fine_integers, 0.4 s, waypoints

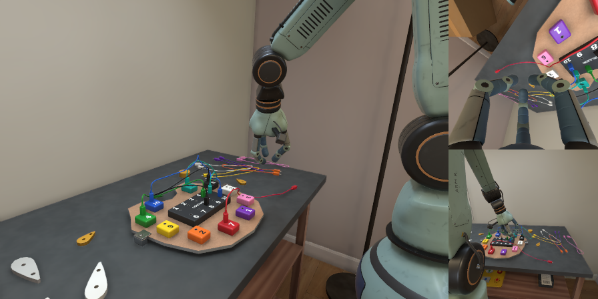R 311 -71 934, 10 -35 -93, 97 25 1, 21, tips 0 -19 147, 16 9 146, -16 9 146. Base. Camera 34 569 1143, 53 -80 -27, -83 -56 3
31140,-7064,93432,17341,22299,-3226,2096,0,-1854,14668,1612,939,14629,-1588,896,14616,0,0,0

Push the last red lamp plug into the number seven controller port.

30976,-15061,92026,13188,26111,-6582,2094,0,-1809,14636,1637,965,14642,-1567,885,14621,3,-2,0
